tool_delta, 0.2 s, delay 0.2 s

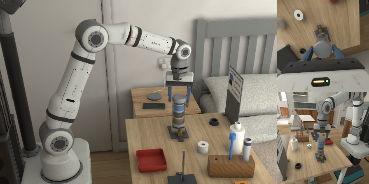R 157 661 1239, 0 100 0, -99 0 17, 65. Camera 1612, -1 45 89, 100 3 0

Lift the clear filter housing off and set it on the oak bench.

R500500500500500500480
